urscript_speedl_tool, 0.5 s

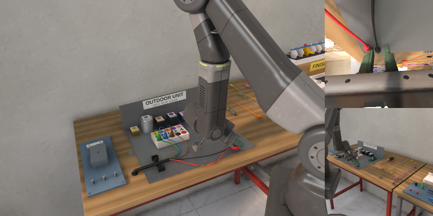R 215 534 725, 63 71 32, -45 0 89, 19. Base. Camera 1333, -4 46 89, 100 10 0

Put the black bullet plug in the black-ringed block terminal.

speedl(in_tool([0.001, 0.000, 0.000, 0.00, 0.00, 0.00]), a=5)
rq_move(255)
set_base([0.000, 0.000, 0.000])
